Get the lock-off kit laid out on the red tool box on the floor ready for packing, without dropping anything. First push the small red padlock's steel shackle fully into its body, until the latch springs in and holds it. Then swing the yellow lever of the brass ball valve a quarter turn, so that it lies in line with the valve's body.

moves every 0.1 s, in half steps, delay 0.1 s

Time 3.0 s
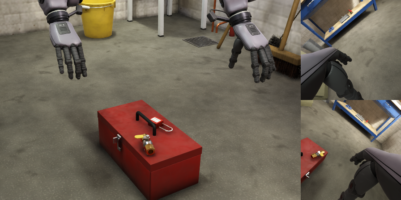C526 R444602515500600500552500415096t515488623i526605624m505606625r484606622l460602603e401518602 L571599506500600500448500586096t515512623i526395624m505394625r484394622l460398603e564513600

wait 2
Rr501490501l500498501
Rr504458494l505476507
Rr505437467l511447495
Rr503450447l512440467
Rr501479458l507463454
Rr500497480l501491466
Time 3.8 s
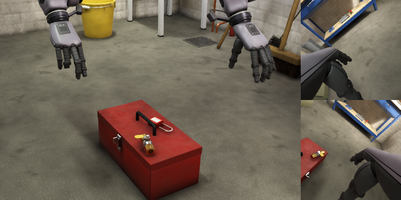C526 R444602515500600500552500415096t515488623i526605624m505606625r489542590l472547597e401518602 L571599505500600500448500586096t515512623i526395624m505394625r484394622l460398603e564513600

Rr500499493l499502485
Rr500500495l500501494
R513506504500498500500
R537516511502496501500
R562526519502494501500
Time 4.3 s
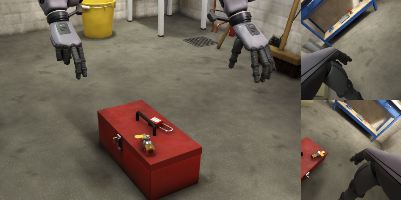C526 R444602515500600500552500415096t515488623i526605624m505606625r489540567l473538560e402519603 L571599505500600500448500586096t515512623i526395624m505394625r484394622l460398603e564513600

R583534526502492501500
R592538530502492501500
R592540530502490501500
R594540531502490501500
R595540529504490502500
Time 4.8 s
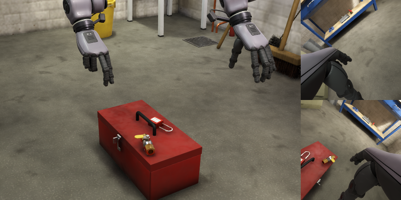C526 R464611522499600502558502419096t515488623i526605624m505606625r489540566l473538560e421534610 L571599506500600500448500586096t515512623i526395624m505394625r484394622l460398603e564513600

R592538530504492502500
R595538529502490501500
R592538530501490503500
R590540529501490503500
R590538529504492502500
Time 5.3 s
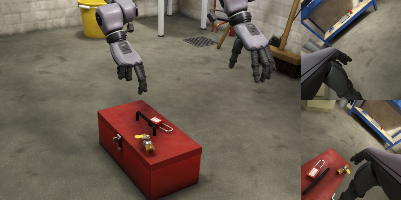C526 R488621529497600503565505424096t515488623i526605624m505606625r489540566l473538560e447543616 L571599506500600500448500586096t515512623i526395624m505394625r484394622l460398603e564513600

R590538529504492502500
R579534526502492501500
R563528522500492500500
R539516512500496500500
hold
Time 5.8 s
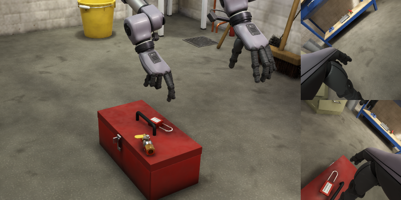C526 R510630536495600505570507429096t515488623i526605624m505606625r489540566l473538560e467544616 L571599506500600500448500586096t515512623i526395624m505394625r484394622l460398603e564513600

hold
R497500501
hold
hold
hold
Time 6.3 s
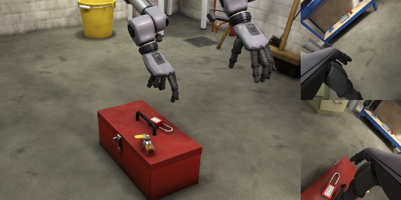C526 R511631537495600505570507429096t515488623i526605624m505606625r489540566l473538560e468544616 L571599505500600500448500586096t515512623i526395624m505394625r484394622l460398603e564513600

L505502498496498498500
L515504496490496497500
L529506495483494494500
L543508494473492491500
L554508495463492489500
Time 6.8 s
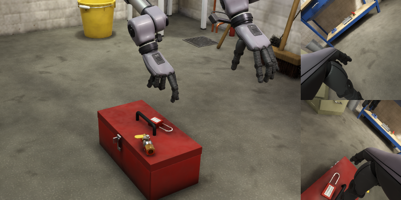C526 R511631537495600505570507429096t515488623i526605624m505606625r489540566l473538560e468544616 L574600504502600494446506584096t515512623i526395624m505394625r484394622l460398603e564515602

L556508499458494490500
L555504507451498491500
L546500516447506494500
L531502533448516497500
L510504552455528500500
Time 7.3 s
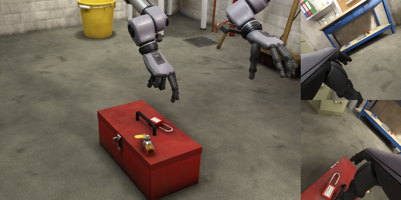C526 R511631537495600505570507429096t515488623i526605624m505606625r489540566l473538560e468544616 L588601503510589456446542573096t515512623i526395624m505394625r484394622l460398603e564526613

L489512572462538506500
L470520592474548512500
L452534615489554517500
L442546636506558523500
L442554650520554523500
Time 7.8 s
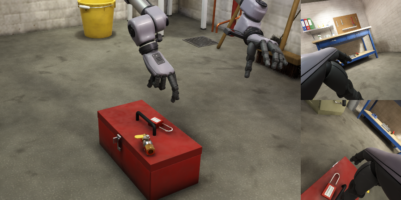C526 R511631537495600505570507429096t515488623i526605624m505606625r489540566l473538560e468544616 L583604522483573434468559574096t515512623i526395624m505394625r484394622l460398603e562539635

L445560665534552526500
L453558671544546524500
L465550666548538519500
L474544657550530516500
L482532636549522513500
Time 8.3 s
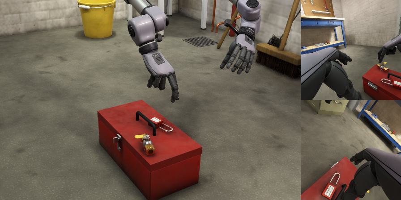C526 R511631537495600505570507429096t515488623i526605624m505606625r489540566l473538560e468544616 L569618565446580473495529596096t515512623i526395624m505394625r484394622l460398603e559544658

L490522611542516510500
L494514584533510505500
L498508553521506503500
L500502522
hold
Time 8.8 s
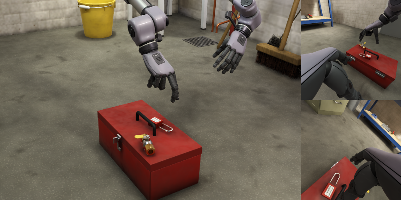C526 R511631537495600505570507429096t515488623i526605624m505606625r489540566l473538560e468544616 L566624593439579507506496600096t515512623i526395624m505394625r484394622l460398603e557545669

hold
hold
R500500500
R500506500e500506500 L500506500e499506497
R500520500e500520500 L500520500e499520497
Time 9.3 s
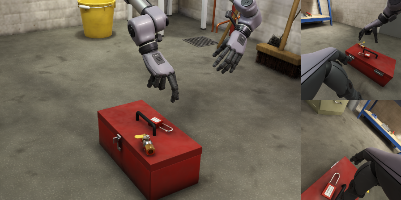C526 R511631537495600505570507429096t515488623i526605624m505606625r489540566l473538560e468544616 L566624594439579508507495600096t515512623i526395624m505394625r484394622l460398603e557545669

R500538500e501536498 L500538500e500536496
R500550500e502544496 L500550500e503544495
R500554500e503544495 L500554500e504544493
R500546500e501542498 L500548500e500542496
R500540500e500542500 L501540498e498542499
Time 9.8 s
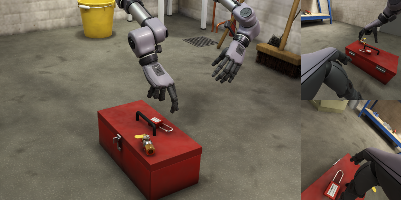C526 R511642537495600505570507429096t515488623i526605624m505606625r489540566l473538560e469553615 L566635594439579508507495600096t515512623i526395624m505394625r484394622l460398603e558553669

R500536500e499542502 L500536500e496542503
R500528500e497542505 L500528500e493542505
R500510500
hold
R500500500
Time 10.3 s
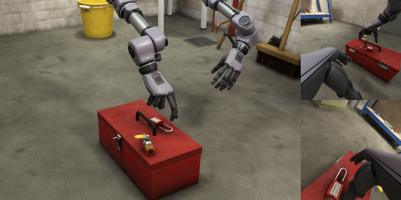C526 R511649537495600505570507429096t515488623i526605624m505606625r489540566l473538560e468562616 L566642594439579508507496600096t515512623i526395624m505394625r484394622l460398603e557563669

L500502500
hold
R500506500
R499520502
R497534501
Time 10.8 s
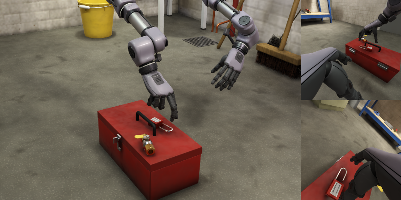C526 R511649537495600505570507429096t515488623i526605624m505606625r489540566l473538560e468562616 L566642594439579508507496600096t515512623i526395624m505394625r484394622l460398603e557562669

R497544501
R498548499
R500544500
R500536500
R500524500
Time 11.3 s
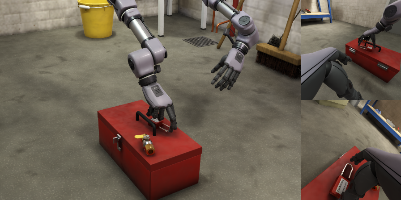C526 R511661537495600505570507429096t515488623i526605624m505606625r489540566l473538560e471562610 L566642594439579508507496600096t515512623i526395624m505394625r484394622l460398603e557562669

R500516500
hold
R499504502
hold
R500500500
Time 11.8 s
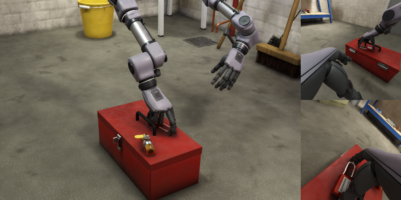C526 R511664537495600505570507429096t515488623i526605624m505606625r489540566l473538560e472562607 L566642594439579508507496600096t515512623i526395624m505394625r484394622l460398603e557562669

Rt500502501i500498501m500498500
R500500500t500505501i499495501m500494500
R500502500499500497500t500508501i499491501m500491500
R500502500497500496500t500503501i500499501m500490500
R499502502t500505501i500499500m500500501
R499502502496500498500t500515503i500494502m500498501r500500498l500500498
R500502500497500496500t501525503i499488502m500493500r500500497
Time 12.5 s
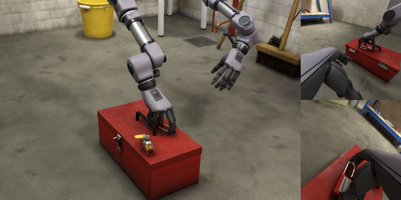C526 R511664537496600504570505429095t515491624i526602625m505598626r489540566l473538560e472562608 L566642594439579508507496600096t515512623i526395624m505394625r484394622l460398603e557562669

R500502500497500496500t501527503i499485503m500489500r500500497l500500497
R500502500497500496500i499485503r500500497
Rt501520499i499484501m500490499r500500497l500500498
R499504502496500498500t501518499r500500497l500500498
Ri499485501r500500497l500500498
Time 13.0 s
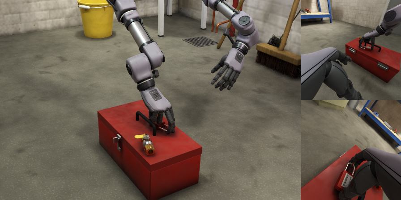C526 R511664537499600502570502429077t514503626i525597626m505593626r489540562l473538556e471562608 L566642594439579508507496600096t515512623i526395624m505394625r484394622l460398603e557562669

R499502502t502519500i499487501m500493500r500501497l500500498
hold
Rm500494500r500501498l500501498
Rt502524500i499485502m500492500r500501498l500501498
Rt502525499i499484501m500491499
R499502502499498497500t502528498i499481501m500488499r500501499l500501499
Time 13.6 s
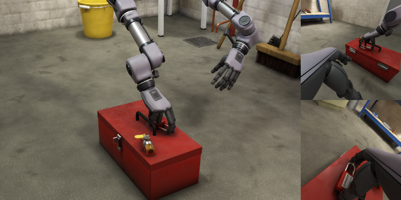C526 R511664537499600501570501429076t515503625i525596626m505591626r488541557l473538553e471562608 L566642594439579508507496600096t515512623i526395624m505394625r484394622l460398603e557562669

Ri499480500r500501499l500501499
R499502502499500497500
Rr500501500l500501499
R499502502498500499500t502529498i499482501
hold
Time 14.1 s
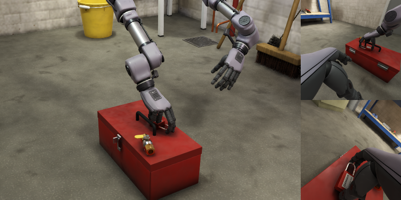C526 R511664537500600500571500429074t514503625i525595625m505589626r488543555l472540551e470562608 L566642594439579508507496600096t515512623i526395624m505394625r484394622l460398603e557562669

hold
R500502500t502519500i499488501m500494499
Rt500504500i500497500m500499500
Rt500499500i500501500m500501500
hold
Rt500500501
Ri500500501m500501500
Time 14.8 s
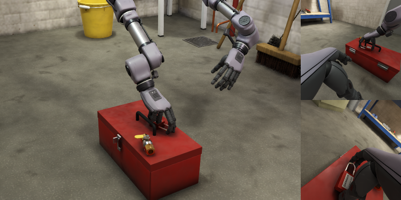C526 R511665537500600500571500429080t514500625i525598625m505591626r488543556l472540551e470562608 L566642594439579508507496600096t515512623i526395624m505394625r484394622l460398603e557562669

Rt500498500i500503500m500503500
Rt501493499i500503500m500510499r500498504l500499503
Rt501492499i500504500m500512499r500497506l500499504
Rt501495499i500502500m500507499r500497507l500499504
Ri500499500m500501500r500499505l500499505
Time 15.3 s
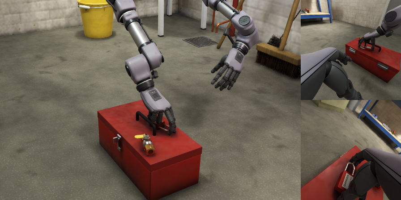C526 R511665537500600500571499429095t515492624i526603625m505602625r489541561l473539554e470562608 L566642594439579508507496600096t515512623i526395624m505394625r484394622l460398603e557562669

Rt500501500r500500504
Rl500499504
hold
Rr500500501
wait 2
R500482500
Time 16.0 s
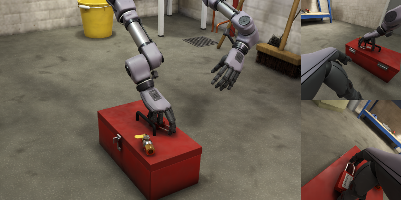C526 R511665537501600500571499429094t515493624i525601625m505601625r489540566l473538560e470562608 L566642594439579508507496600096t515512623i526395624m505394625r484394622l460398603e557562669

R501462498
R500440500
R499428502
R500430500
R500446500
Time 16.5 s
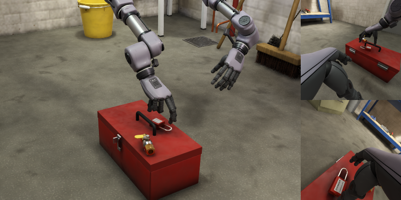C526 R511651537501600499571499429094t515493624i525601625m505601625r489540566l473538560e467562616 L566642594439579508507496600096t515512623i526395624m505394625r484394622l460398603e557562669

R499468497
hold
hold
hold
Lm500501500
Lm500515500r501508501l500501501
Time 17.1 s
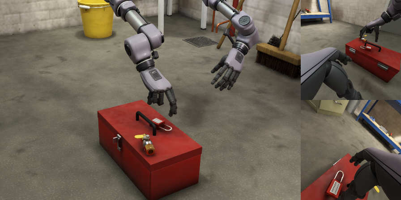C526 R511646537501600500571499430094t515493624i525601625m505601625r489540566l473538560e465562619 L566642594439579508507496600096t515512623i526395624m505394625r484394622l460398603e557562669

R500500500 Lm500547485r503538496l504520506
Li500501500m500555465r505562470l511551497
Lm500540454r504552450l512561470
Lm500517465r501526455l507539452
Lr500504474l502513464
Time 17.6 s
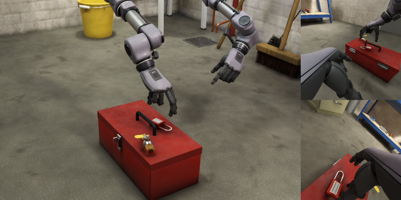C526 R511646537501600500571499430094t515493624i525601625m505601625r489540566l473538560e465562619 L566642594439579508507496600072t515512623i526396625m505454584r489459583l473460588e557562669

Lr500500491
Lr500499496l500500495
Rt505502501i500503499 Ll500499497
Rt532521501i501510497m500509499r500499506l500500501
Rt555550489i503527486m500524496r500508533l500499513
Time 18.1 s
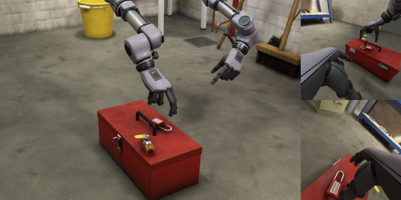C526 R511646537501600500571499430093t519494625i526603625m505602625r489540566l473538560e465562619 L566642594439579508507496600071t515512623i526396624m505457575r489460567l473463560e557562669

Rt552575469i504534477m500539486r497550553l496523540
Rt517584454i503529476m500535483r492594531l487566536
Rt485564461i502517484m500522486r491593495l483581509
Rt477535479i501508491m500511491l487559485
Rt490509496i500500499m500504497
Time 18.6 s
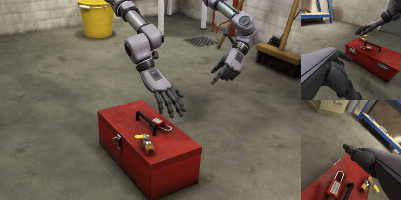C526 R511646537501600500571499430032t566597578i530639602m505647608r481635607l459609597e465562619 L566642594439579508507496600071t515512623i526396624m505457575r489460566l473462560e557562669

Rt496494506i498480516m500479513r500496504l499504496
Rt493479512i494449526m500430517r504457521l504484511
Rt482466511i493427520m500402483r508412504l513441513
Rt471457502i493432505m500424455r507412465l516422482
Rt472464495m500466454r504446450l512441460
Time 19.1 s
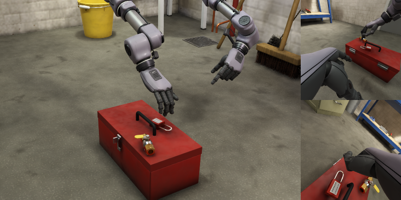C526 R511646537501600500571499430000t547576588i523575630m505560609r487571615l465578603e465562619 L566642594439579508507496600071t515512623i526396624m505457575r489460566l473462560e557562669

Rt482478495l504478462
Rt491490495i500497499
Ri500503501m500500499r500500494l500500495
R502496510499498497500t493496497i501507502 L496500498t500497501i500503501
R505490525496494489500t493497496i501509503r500501497 L491500496i499507502r500500499l500500499
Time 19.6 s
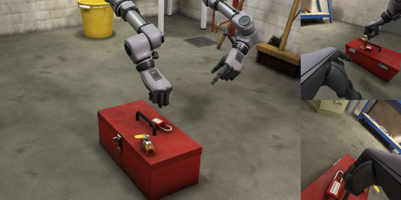C526 R511646537501600499571499430000t530548586i520538620m505543574r489539568l473538560e465562619 L566642594439579508507496600071t515512623i526396624m505457575r489460566l473462560e557562669

R506484546495488484500i501508503 L487502494502500501500t500490502i499513503m500500498r500500498l500500498
R507478559493484479500t497498496i500501501 L485504495t500498500i500500501m500499500r500501500l500500499
R511478568491482473500t498498498i500499500 L486504493t500501500r500500501l500500501
R517480573492480471500t498499499 L486504493m500500501r500500501l500500501
R526488578492480471500i500502501 L485508490
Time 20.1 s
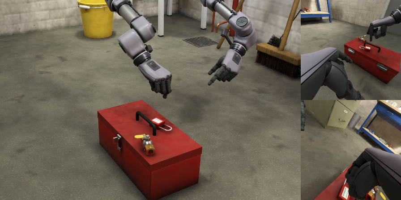C526 R514641550518598494577482439000t523543581i520545624m505543574r489540566l473537559e459560630 L563642592439578508507495600065t515508624i525400626m505456574r489460566l473462559e555562668

R535494582492480471500t499501500i500502501 L483512489501500498500
R544502587492482471500 L483514489
R548508584493482474500 L482514491
R552514584493484474500 L484514492
R558518582494484477500 L488512492
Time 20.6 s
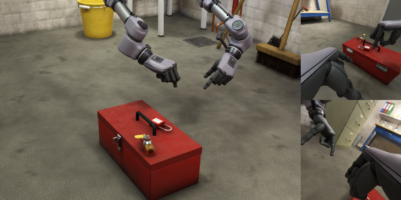C526 R525640571541591492580460455000t521544581i520547625m505543574r489540566l473537559e455557639 L558646590439579509507494600066t515509624i525399626m505457575r489460566l473462559e553562664

R559522583495484478500 L490510493
R560522581495484478500 L492510494
R552518570494488481500 L493510496
R541516556495490484500 L491510496
R527510536498492490500 L495508497
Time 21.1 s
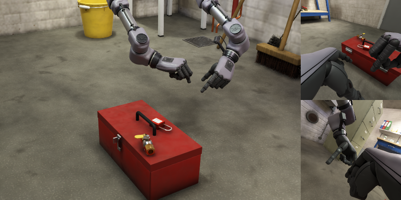C526 R540645591557582492576444466000t521544581i520547625m505543574r489540566l473537559e459557639 L556648589439579509507494600066t515509624i525399626m505457575r489460566l473462559e552562662

L497504496
R503500504501498498500
hold
hold
B500498501
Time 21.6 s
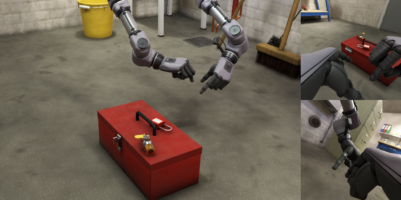C526 R542646594560580493575441469000t521544581i520547625m505543574r489540566l473537559e461558638 L555649588439579509507494600066t515509624i525399626m505457575r489460566l473462559e552562661

B502493503
B504485507
B506476511
B508468515
B510460518
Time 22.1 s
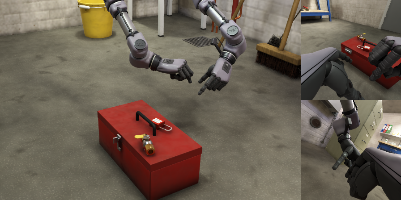C526 R539646590560580495575441470000t521544581i520547625m505543574r489540566l473537559e457558633 L552649585439579507504494600066t515509624i525399626m505457575r489460566l473462559e548562658

R497500496 B511453521
B513446525
B515442527
B516437529
B517433531
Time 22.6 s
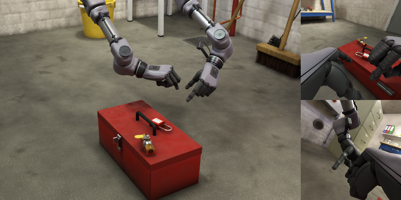C526 R524646574560580500578441477000t521544581i520547625m505543574r489540566l473537559e441558611 L538649569439579502496494600066t515509624i525399626m505457575r489460566l473462559e529562643

B518430532
B519429533
B519429533
B518430533
B518430532
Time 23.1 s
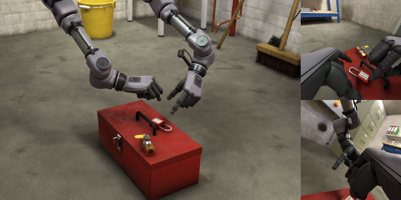C526 R507646548560580507580441486000t521544581i520547625m505543574r489540566l473537559e420558576 L521649545439579495484495599066t515509624i525399626m505457575r489460566l473462559e504562618

B518432531
B517435530
B515439528
B514442527
B513449524
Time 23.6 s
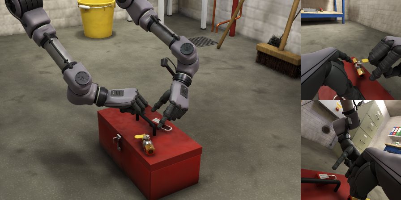C526 R494646523559580513581441495000t521544581i520547625m505543574r489540566l473537559e404558540 L508649521440579488474495596066t515509624i525399626m505457575r489460566l473462559e483562592

B511456520
B509462517
B507470514
B506478511
B503486506
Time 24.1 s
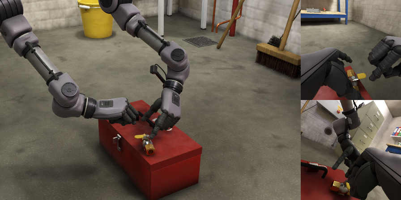C526 R487646507558580517581441500000t521544581i520547625m505543574r489540566l473537559e396558517 L502649506441579484467495594066t515509624i525399626m505457575r489460566l473462559e471562574

hold
hold
hold
hold
hold
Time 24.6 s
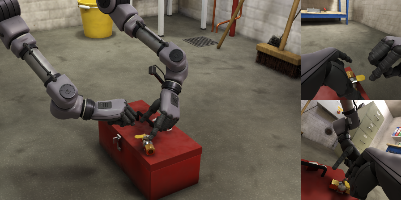C526 R487646506558580518581441501000t521544581i520547625m505543574r489540566l473537559e395558513 L501649506441579484467494594066t515509624i525399626m505457575r489460566l473462559e469562571

hold
hold
hold
hold
hold
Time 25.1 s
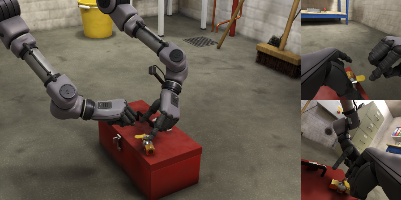C526 R487646506558580518581441501000t521544581i520547625m505543574r489540566l473537559e395558513 L501649506441579484467494594066t515509624i525399626m505457575r489460566l473462559e469562571

hold
R504504500 L504514500
R508508502 L508530502
R513510502 L509544500
R513510502 L507548499498500499500
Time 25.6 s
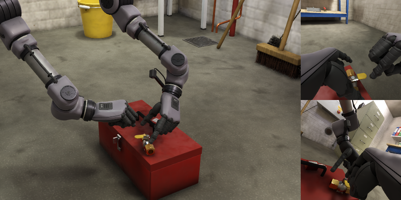C526 R488647506558580518581441501000t521544581i520547625m505543574r489540566l473537559e396558513 L502653506441579484467494594066t515509624i525399626m505457575r489460566l473462559e472562570

R511510501 L503544499
R508510502 L500536500
R507510504 L500526500
R508508502 L500518500
R506504501 L500510500
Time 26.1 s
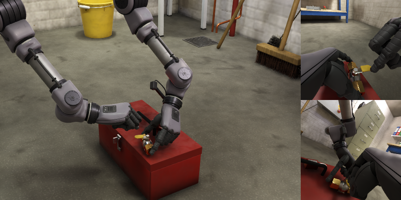C526 R490649506558580518581441501000t521544581i520547625m505543574r489540566l473537559e400559510 L502663505441579483467495594066t515509624i525399626m505457575r489460566l473462559e485560564

L500504500
hold
hold
R500502500 Lt500498500i500502500
R500506500 Lt500494500i500505500
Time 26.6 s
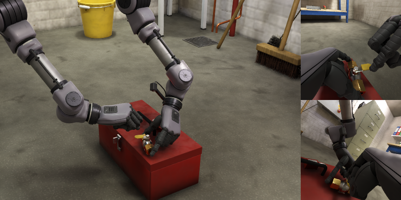C526 R491650506558580518581441501000t521544581i520547625m505543574r489540566l473537559e401560510 L502664505441579483467495594066t515509624i525399626m505457575r489460566l473462559e487560563

R500508500 Lt500491500i499508500
R501510498 Lt500490500i499509500
R501510498 Lt500501500i499510500
R500510500 Lt500492501i499507501m500500499r500500499
R499510502 Lt501475500i498521500m500500497r500500497l500500498
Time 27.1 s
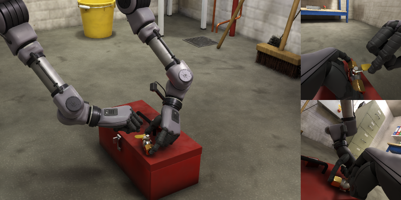C526 R491652506558580518581441501000t521544581i520547625m505543574r489540566l473537559e403560507 L502664505441579483467495594055t515503624i524409626m505457575r489460566l473462559e487560563

R500510500 L499500502t503456497i498533497
R501510498 L496506503t504456495i497539495m500500497r500500497l500500497
R501510498 L495510502t505456494i497541493m500500497r500500497
R500508500 L494516504m500500497r500500497l500500498
R498506499 L488518505m500500497r500500497l500500498
